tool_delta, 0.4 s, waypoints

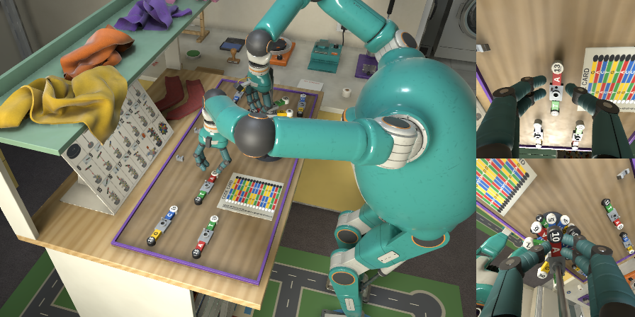R 67 730 1068, 5 99 13, -55 -8 83, 13, tips 0 -14 145, 12 16 146, -12 15 146. L -81 865 945, -8 100 -6, 92 5 -38, 29, tips 0 24 146, 12 -22 147, -12 -23 147. Base. Camera 930, 0 66 75, 100 0 0

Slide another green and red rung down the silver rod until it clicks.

R501500506499500500507t500496500i500504500m500504500 L501501499500500500499t500501500i500499500m500500500 B500500500
